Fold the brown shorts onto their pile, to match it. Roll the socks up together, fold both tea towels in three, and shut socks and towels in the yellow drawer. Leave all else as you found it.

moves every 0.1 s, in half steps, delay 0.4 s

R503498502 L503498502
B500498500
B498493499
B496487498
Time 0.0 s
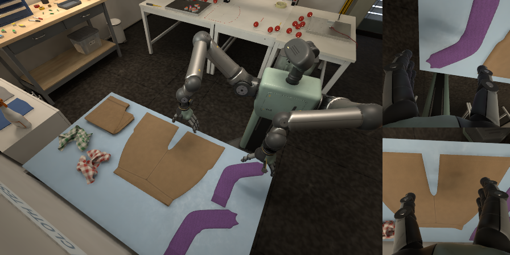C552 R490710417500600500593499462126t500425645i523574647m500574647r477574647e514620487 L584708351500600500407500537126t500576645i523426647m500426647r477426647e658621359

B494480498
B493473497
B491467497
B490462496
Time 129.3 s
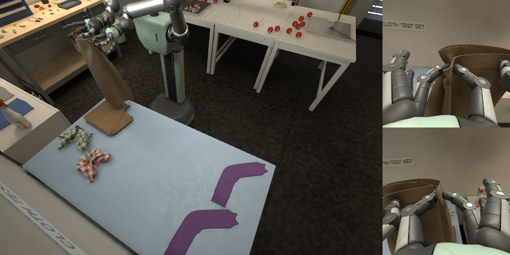C552 R342621504450503413413500550002t500478643i523578645m500498643r477578645e335591620 L372625487451503413413500549001t500520644i523423645m500502645r477423646e473591540

hold
hold
hold
hold
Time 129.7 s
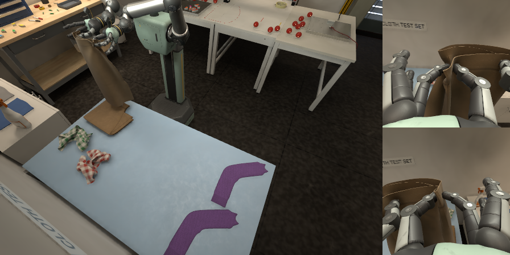C552 R342622504450503413413500550002t500478643i523578645m500498643r477578645e335591620 L372625487451503413413500549001t500520644i523423645m500502645r477423646e473591540

hold
hold
hold
hold
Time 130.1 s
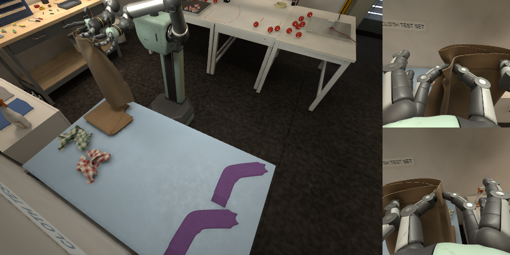C552 R342621504450503413413500550002t500478643i523578645m500498643r477578645e335590620 L372625487451503413413500549001t500520644i523423645m500502645r477423646e473591540

hold
hold
hold
hold
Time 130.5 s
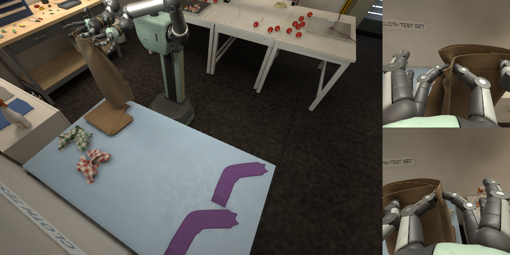C552 R342621504450503413413500550002t500478643i523578645m500498643r477578645e335590620 L372625487451503413413500549001t500520644i523423645m500502645r477423646e473591540

hold
hold
hold
hold
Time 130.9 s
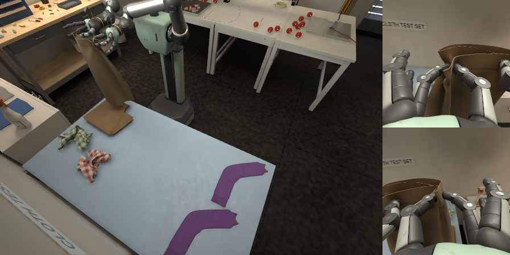C552 R342621504450503413413500550002t500478643i523578645m500498643r477578645e335590620 L372625487451503413413500549001t500520644i523423645m500502645r477423646e473591540

hold
hold
hold
hold
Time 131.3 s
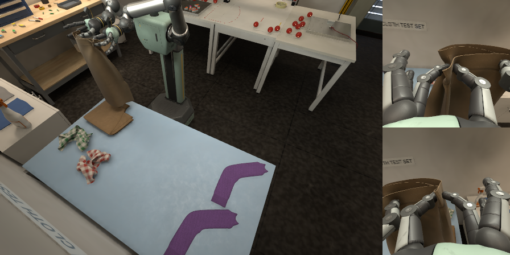C552 R342621504450503413413500550002t500478643i523578645m500498643r477578645e335590620 L372625487451503413413500549001t500520644i523423645m500502645r477423646e473591540

hold
hold
hold
hold
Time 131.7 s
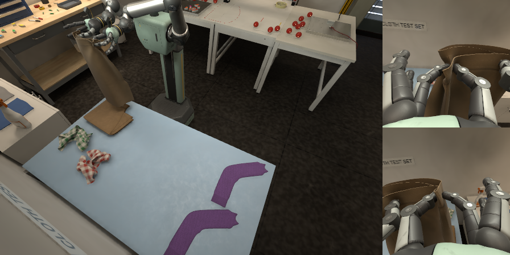C552 R342621504450503413413500550002t500478643i523578645m500498643r477578645e335590620 L372625487451503413413500549001t500520644i523423645m500502645r477423646e473591540

hold
hold
hold
hold
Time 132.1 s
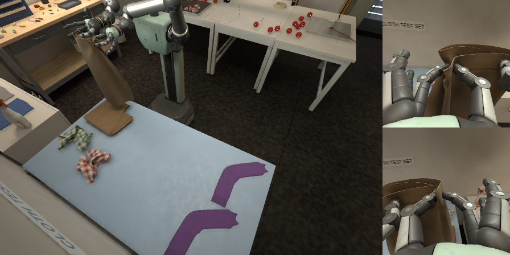C552 R342621504450503413413500550002t500478643i523578645m500498643r477578645e335590620 L372625487451503413413500549001t500520644i523423645m500502645r477423646e473591540

hold
hold
hold
hold
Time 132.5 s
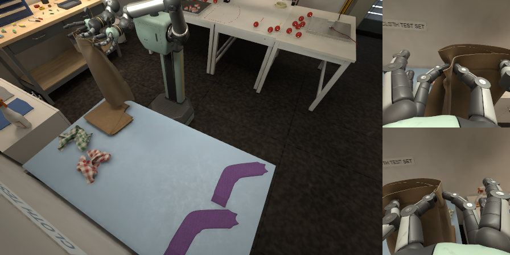C552 R342621504450503413413500550002t500478643i523578645m500498643r477578645e335590620 L372625487451503413413500549001t500520644i523423645m500502645r477423646e473591540

hold
hold
hold
hold
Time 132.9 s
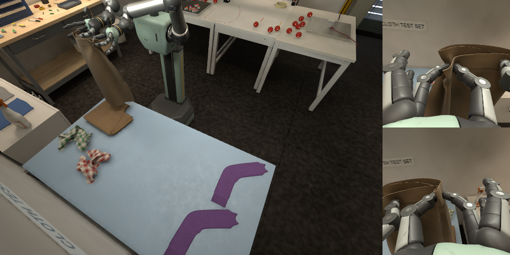C552 R342621504450503413413500550002t500478643i523578645m500498643r477578645e335590620 L372625487451503413413500549001t500520644i523423645m500502645r477423646e473591540

hold
hold
hold
hold
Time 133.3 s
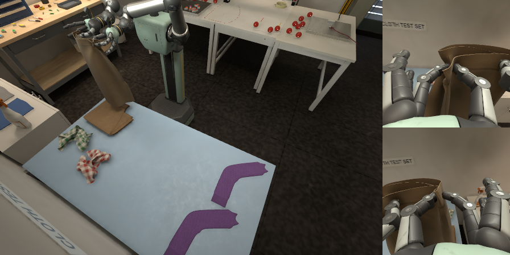C552 R342621504450503413413500550002t500478643i523578645m500498643r477578645e335590620 L372625487451503413413500549001t500520644i523423645m500502645r477423646e473591540

hold
hold
hold
hold
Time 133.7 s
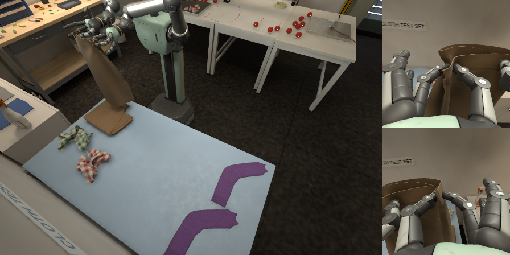C552 R342621504450503413413500550002t500478643i523578645m500498643r477578645e335590620 L372625487451503413413500549001t500520644i523423645m500502645r477423646e473591540

hold
hold
hold
hold
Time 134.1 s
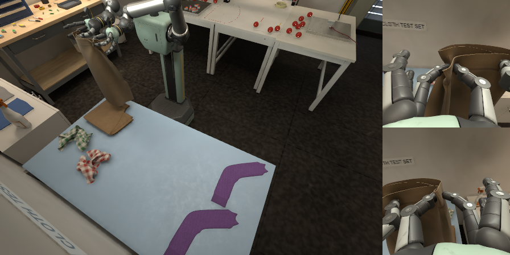C552 R342621504450503413413500550002t500478643i523578645m500498643r477578645e335590620 L372625487451503413413500549001t500520644i523423645m500502645r477423646e473591540

hold
hold
hold
hold
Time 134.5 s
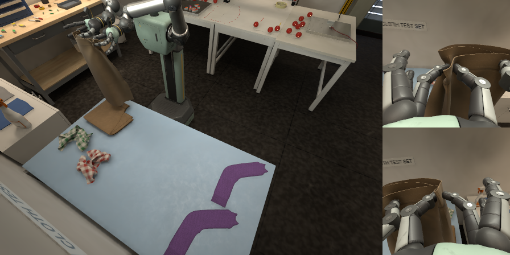C552 R342621504450503413413500550002t500478643i523578645m500498643r477578645e335590620 L372625487451503413413500549001t500520644i523423645m500502645r477423646e473591540

hold
hold
hold
hold
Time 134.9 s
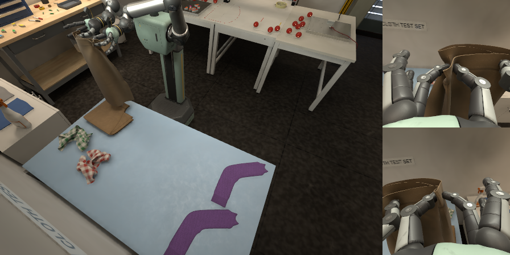C552 R342621504450503413413500550002t500478643i523578645m500498643r477578645e335590620 L372625487451503413413500549001t500520644i523423645m500502645r477423646e473591540

hold
hold
hold
hold
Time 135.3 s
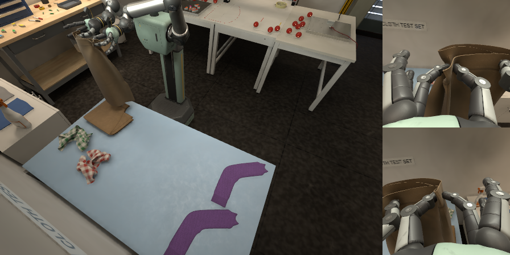C552 R342621504450503413413500550002t500478643i523578645m500498643r477578645e335590620 L372625487451503413413500549001t500520644i523423645m500502645r477423646e473591540

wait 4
Re482516487
Re470526480
R502500504e474524482 L502498504
R511502509e498504492 L513502510
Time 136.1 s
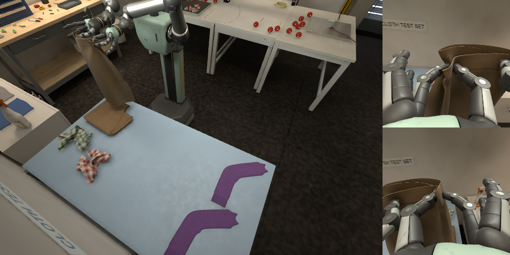C552 R342621504450503413413500550002t500478643i523578645m500498643r477578645e335590620 L372625487451503413413500549001t500520644i523423645m500502645r477423646e473591540

R523506516e517490499 L524506519
R535508523e524486496 L536510526
R540514526500498500500e525488489 L539514528500498500500
R536516522e526490488 L535516523e503484523
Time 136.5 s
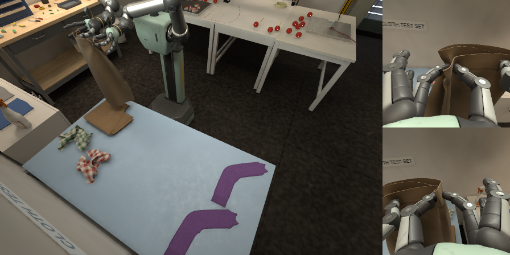C552 R342622505450504413413500550002t500478643i523578645m500498643r477578645e332594618 L373626487451503413413500549001t500520644i523423645m500502645r477423646e474591540

R527518517 L528518519500498500500e498480534
R519520511 L520518514e494488525
R511520509 L512518507500498500500
R504520500 L503518499
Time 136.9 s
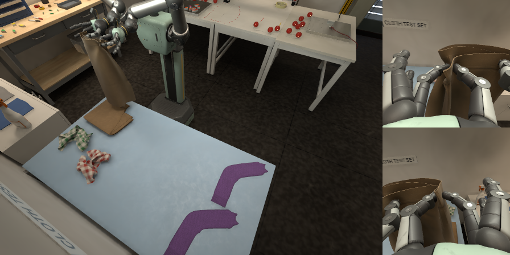C552 R351626510451503413413500549002t500478643i523578645m500498643r477578645e337591617 L381630493451503413413500549001t500520644i523423645m500502645r477423646e476588544

R497520493501500498500 L497518493503498499500
R491520488 L491520488
R487520483503500499500e495506492 L487520483501500498500
R484520476e487514487 L486520477501500498500
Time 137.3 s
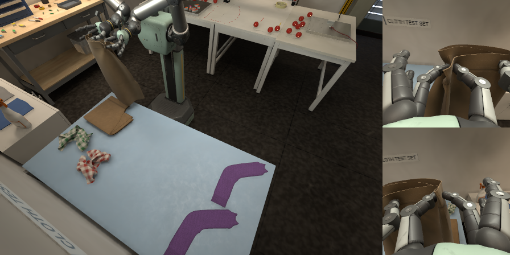C552 R353630510451503413413500549002t500478643i523578645m500498643r477578645e341590614 L383633494452503412412500548001t500520644i523423645m500502645r477423646e474587547

R483520474501500498500e477522479 L484520472503500499500
R481522470501500498500e474524477 L481522470
R478522466503498499500e476524481 L478522466503502499500
R478520466 L477520468
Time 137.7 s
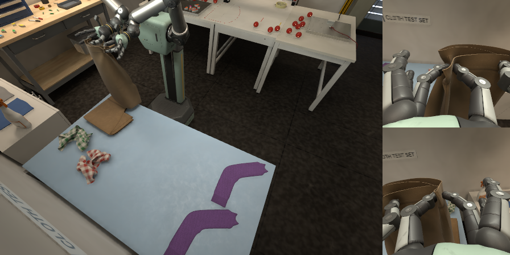C552 R349635505451506413413500549002t500478643i523578645m500498643r477578645e339593611 L380639489453505412412500548001t500520644i523423645m500502645r477423646e471589543

R479520469501500498500 L479520469501500498500
R480520472501500498500 L480520472501500498500
R480520472503500499500 L482520473503500499500
R480520474 L483520474
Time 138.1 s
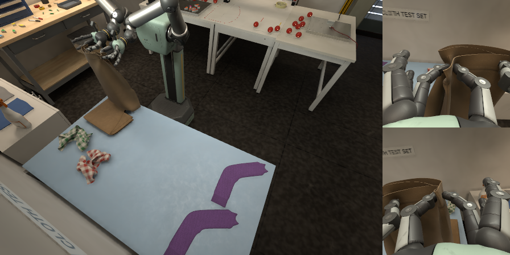C552 R345640498452507413412500548002t500478643i523578645m500498643r477578645e335597607 L375643482452507413412500548001t500520644i523423645m500502645r477423646e469593537

R482520475501500498500 L482520475503500499500
R484520476 L481518477
R483518478503498499500 L483518478501502498500
R481518477504498498500 L481518477503502499500e494524475
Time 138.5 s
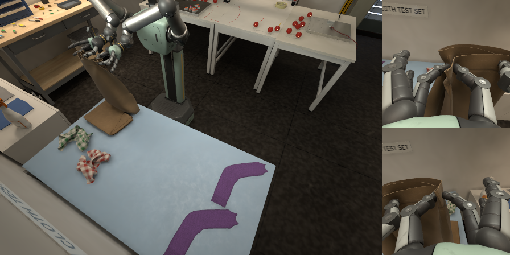C552 R340645491452509413413500548002t500478643i523578645m500498643r477578645e332602603 L371648475453509412412500548001t500520644i523423645m500502645r477423646e466598533

R481518477 L481518477503500499500e494534468
R481518477501500498500 L481518477503500499500e491532472
R481518477503500499500 L481518477
R481518477503500499500 L481516477503500499500
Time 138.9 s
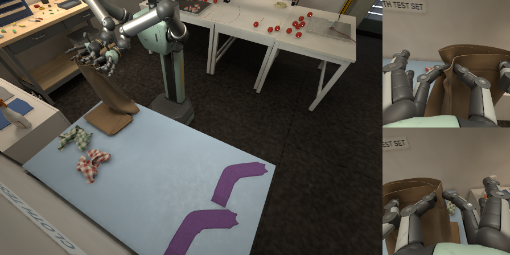C552 R335650485452512413412500548002t500478643i523578645m500498643r477578645e329605601 L366653468452511413412500548001t500520644i523423645m500502645r477423646e463602529

R481518477 L480518479
R479516476501500498500 L480518479501502498500e488528481
R479518476504500498500 L481518477501502498500e495536474
R481518477 L482518475503500499500e490532478
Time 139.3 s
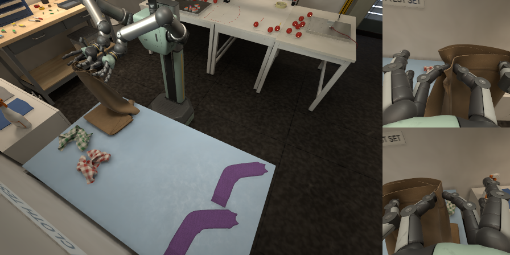C552 R332654479452513413412500548002t500478643i523578645m500498643r477578645e328608599 L362657463453513413412500548001t500520644i523423645m500502645r477423646e461607525

R484516476 L482518475503500499500
R481518477501500498500 L480516479503500499500
R481518477e492526486 L481516477
R482516475503498499500e486534485 L482516475501502498500
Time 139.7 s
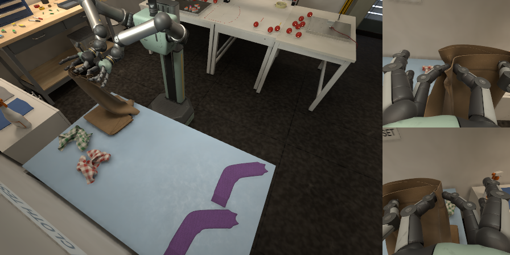C552 R326659473452516414413500549002t500478643i523578645m500498643r477578645e327612596 L357663456453516413412500548001t500520644i523423645m500502645r477423646e459613521

R480518474e489530484 L482518475e486528485
R482516475501500498500e498524480 L482518475503500499500e489538479
R483516474e502522480 L483516474e484536484
R483516474e495532481 L483516474
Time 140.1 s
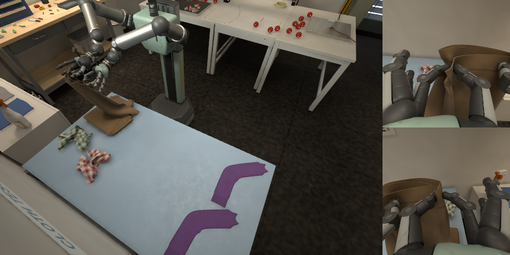C552 R323663468452517414412500548002t500478643i523578645m500498643r477578645e325617593 L353666451453517413412500548001t500520644i523423645m500502645r477423646e455616519

R482516475500500500500e490538482 L482516475
R481518477503500499500e495534481 L481516477501502498500
R482516475 L482516475e482532491
R483516474 L483516474502500501500e485542486
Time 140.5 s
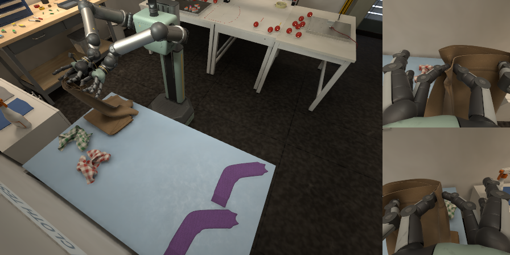C552 R318668460453519414412500548002t500478643i523578645m500498643r477578645e324622590 L348671444453519414412500548001t500520644i523423645m500502645r477423646e452623516

R485516475501500498500 L485516475e482538491
R489510479 L486510480e480526498
R491506488 L492506490501500498500
R495500497 L498500496
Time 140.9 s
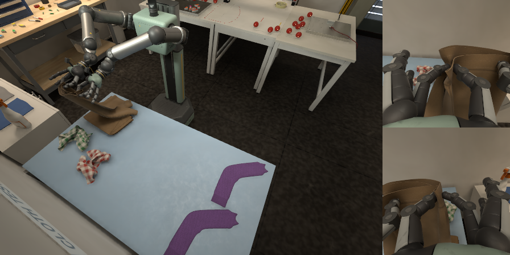C552 R314672455453520414412500548002t500478643i523578645m500498643r477578645e324627586 L344675439453520414412500548001t500520644i523423645m500502645r477423646e449629515

hold
hold
hold
hold
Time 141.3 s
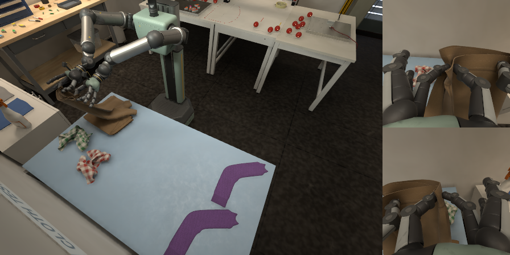C552 R311674451453521414412500548002t500478643i523578645m500498643r477578645e326630584 L342677435453521414412500548001t500520644i523423645m500502645r477423646e446632514

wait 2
R508488510499496502500 L508488510499506502500
R513480517497494501500 L515478514498512503500
R517468526495492501500e478490524 L524464519495516504500e555484486
R523464532493490503500e467496532 L528460524495520504500e570490481
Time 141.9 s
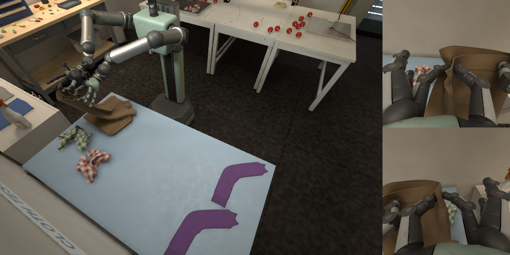C552 R312674451453521414412500548002t500478643i523578645m500498643r477578645e326630584 L342677435453521414412500548001t500520644i523423645m500502645r477423646e446632514

R523460532493490503500e470492534 L529458525495522504500e577494481
R524460531495490501500 L529458525495524504500e577498485
R524462531495488501500 L529456525494524506500e571496491
R525462532493488503500 L529456525494524506500
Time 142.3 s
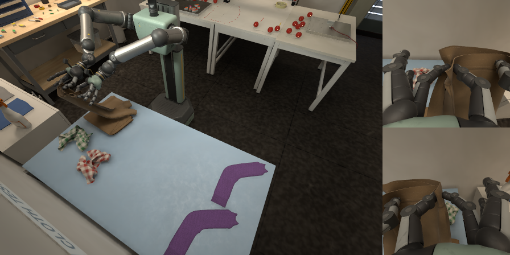C552 R315668456458517411410500543002t500478643i523578645m500498643r477578645e321627590 L346671439443518419418499557001t500520644i523423645m500502645r477423646e458628512

R524462533493488503500 L528456524495524504500
R524462533495488501500 L528456524495524504500
R525462532495488501500 L529456525495524504500
R525462532495488501500 L529458525497524505500
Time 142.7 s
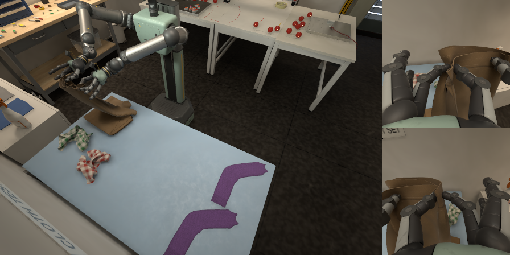C552 R320660462465513407407500535002t500478644i523578645m500497643r477578645e316622598 L352662444430513430429499571001t500520644i523423645m500502645r477423646e474625510

R525462532496488502500 L528458524498524503500
R526462530497486501500 L528458524498524503500
R526462530497486501500 L529456525498524503500
R527462533497486501500 L530458523499524502500
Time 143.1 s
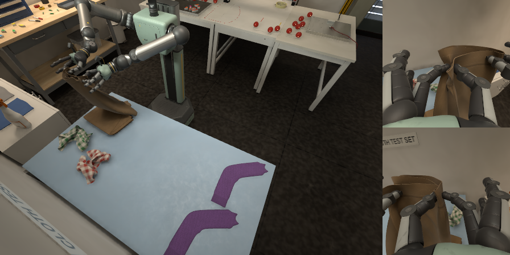C552 R326651470474508404403500526002t500478644i523578645m500497643r477578645e313618606 L358652450417508445444499583001t500520644i523423645m500502645r477423646e487624511

R528464531497486501500 L529456522499524502500
R528464531497486498500 L529458522500524504500
R528464531497486498500 L528458524500524504500
R528462531497486501500 L530458523499524502500
